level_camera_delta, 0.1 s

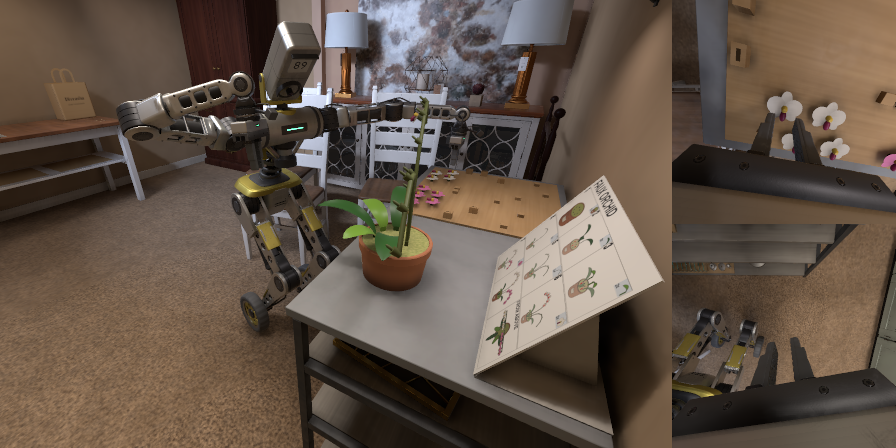R -223 265 867, 10 99 -11, -29 -7 -95, 19. L 534 408 1390, 0 100 0, -49 0 -87, 26. Base. Camera 1244, 0 46 89, 100 0 0

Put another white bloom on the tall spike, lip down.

R500500500 L501502500500500500500 B500500500
